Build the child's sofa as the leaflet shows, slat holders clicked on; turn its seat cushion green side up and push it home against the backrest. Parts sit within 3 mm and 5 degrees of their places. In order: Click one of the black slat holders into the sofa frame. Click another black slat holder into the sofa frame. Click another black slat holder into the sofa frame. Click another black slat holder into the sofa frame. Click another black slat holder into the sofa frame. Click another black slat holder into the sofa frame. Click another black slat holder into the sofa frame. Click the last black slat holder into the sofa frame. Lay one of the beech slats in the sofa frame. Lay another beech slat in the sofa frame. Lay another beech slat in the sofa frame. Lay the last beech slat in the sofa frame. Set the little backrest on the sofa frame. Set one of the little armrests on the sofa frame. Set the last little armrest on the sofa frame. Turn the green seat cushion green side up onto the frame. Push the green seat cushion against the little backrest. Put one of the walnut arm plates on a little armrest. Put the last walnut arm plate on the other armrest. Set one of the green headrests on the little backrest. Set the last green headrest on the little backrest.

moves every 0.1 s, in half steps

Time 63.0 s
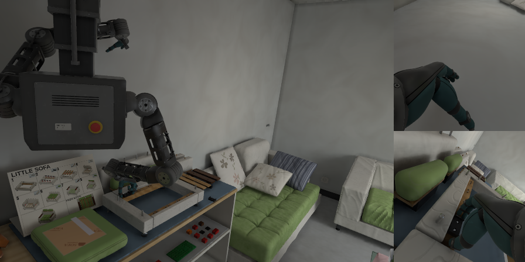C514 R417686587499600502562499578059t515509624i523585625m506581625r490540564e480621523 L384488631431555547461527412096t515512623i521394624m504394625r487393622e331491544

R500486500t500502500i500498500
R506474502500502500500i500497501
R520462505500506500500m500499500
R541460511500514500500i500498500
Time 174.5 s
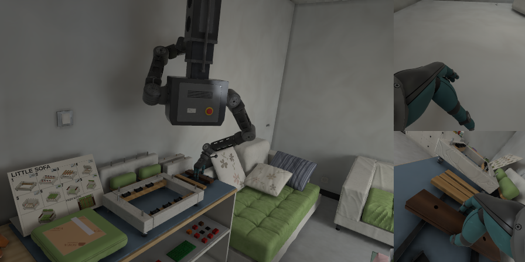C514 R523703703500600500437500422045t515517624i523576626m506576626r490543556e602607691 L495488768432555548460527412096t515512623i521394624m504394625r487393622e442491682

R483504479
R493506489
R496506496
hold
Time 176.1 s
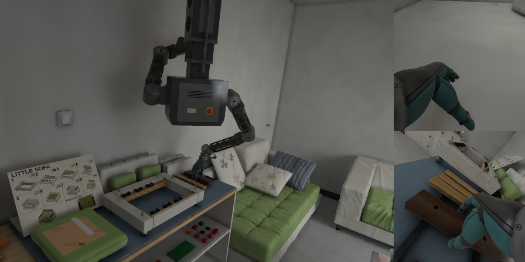C514 R521705701500600500437500422062t515508625i524585626m506585626r490541564e601608690 L495488768432555548460527412096t515512623i521394624m504394625r487393622e442491682

hold
hold
R500488500
R500476500
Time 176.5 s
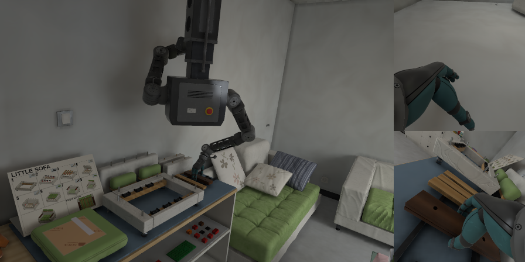C514 R521703700500600500437500422062t515509625i524585626m506585626r490540566e601608691 L495488768432555548460527412096t515512623i521394624m504394625r487393622e442491682

R502462502500502498500
R504456502500508500500t500503500i500497500m500497500
R506456504500516500500t500508499m500495499r500500499
R510464507500524500500t500503500m500497500r501500500
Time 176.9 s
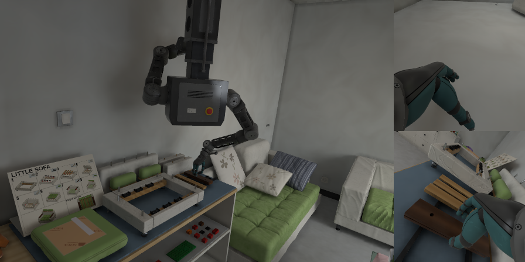C514 R522695701500600500432500427054t515513624i524582626m506582625r490540566e606604691 L495488768432555548460527412096t515512623i521394624m504394625r487393622e442491682

R511478511500530500500t501511499i500495499m500494499r500501499
R515492511500536500500t500498500i500499500m500501500r500500501
R517500511500540500500
R515500511500542500500i500502500r500500501
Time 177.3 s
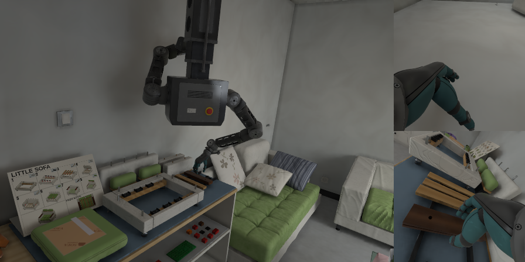C514 R524693703500600500417500444051t515515624i524581626m506581625r490540566e613600688 L495488768432555548460527412096t515512623i521394624m504394625r487393622e442491682

R515500513500542500500
R515500511500540500500
R515500511500540500500
R515500511500540500500
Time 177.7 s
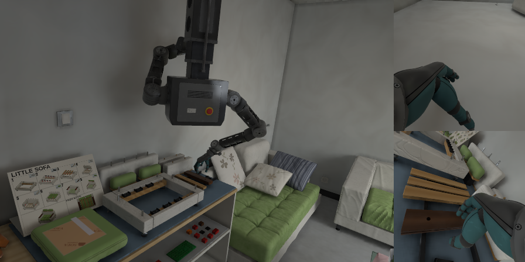C514 R528693706500600500404500473055t515512624i524581625m506582625r490540566e618597684 L495488768432555548460527412096t515512623i521394624m504394625r487393622e442491682

R515502513500540500500
R515500511500540500500
R515500511502542500500
R515500511502542500500
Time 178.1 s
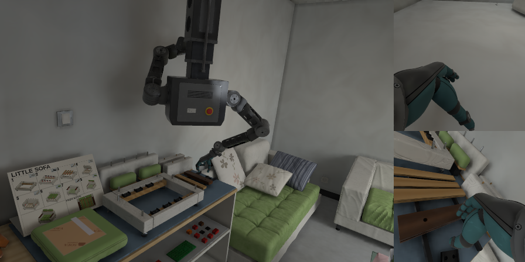C514 R531693708500600500400500501055t515512624i524582625m506582625r490540566e621594680 L495488768432555548460527412096t515512623i521394624m504394625r487393622e442491682

R515502511500540500500
R515504513500540500500
R515506511500542500500
R515508509500542500500
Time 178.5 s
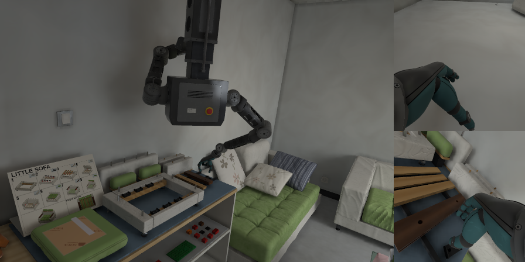C514 R534694711500600500404500529055t515512624i524582625m506582625r490540566e623595671 L495488768432555548460527412096t515512623i521394624m504394625r487393622e442491682

R515508511500540500500
R515508513500540498500
R515508513500542498500
R513510509500542498500
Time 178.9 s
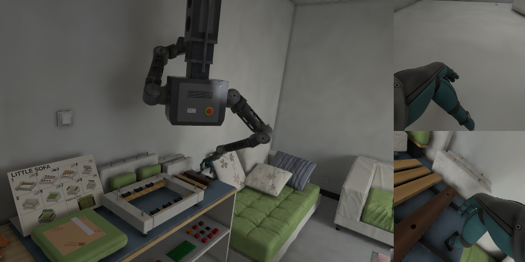C514 R537695713500600499417500555055t515512624i524582625m506582625r490540566e620600657 L495488768432555548460527412096t515512623i521394624m504394625r487393622e442491682

R515510511502540500500
R515510511502540498500
R515510511502540498500
R511512509500538500500
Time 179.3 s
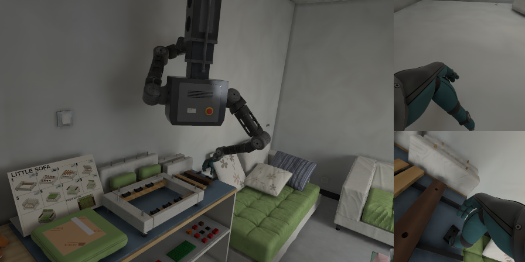C514 R540697715500600500435500576055t515512624i524582625m506582625r490540566e611606640 L495488768432555548460527412096t515512623i521394624m504394625r487393622e442491682

R511516509500532500500
R509518509500526498500
R506516504500518498500
R502514502500510500500
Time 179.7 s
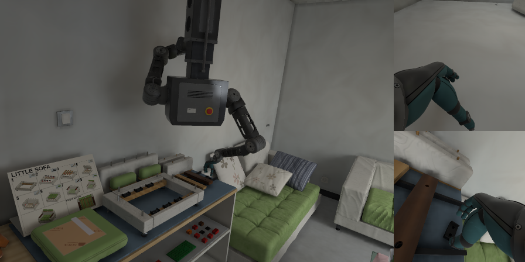C514 R542701717500600500448500586055t515512624i524582625m506582625r490540566e601610631 L495488768432555548460527412096t515512623i521394624m504394625r487393622e442491682

hold
hold
hold
R498516498
R496530498502500498500
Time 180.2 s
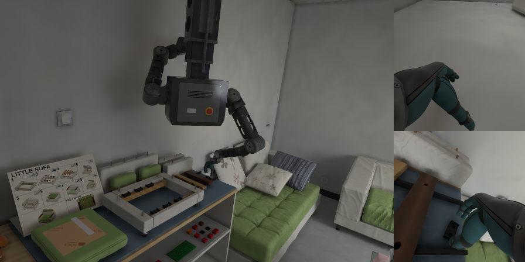C514 R542701717500600500449500586055t515512624i524582625m506582625r490540566e600611631 L495488768432555548460527412096t515512623i521394624m504394625r487393622e442491682

R496536498
R498528500500500500500
R502518500
hold
